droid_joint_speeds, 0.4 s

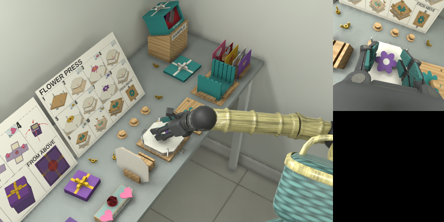R joints 66 49 112 116 48 62 42, 812 -113 873, 66 33 -67, 44 -90 0, 59. Torso joints 541. Base. Camera -182 441 2143, 60 -35 -72, -50 -87 0

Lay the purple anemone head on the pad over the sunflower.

[-0.01, 0.00, -0.01, -0.01, 0.00, -0.01, 0.00, 0.53, 0.000, 0.000, 0.000, 0.000]
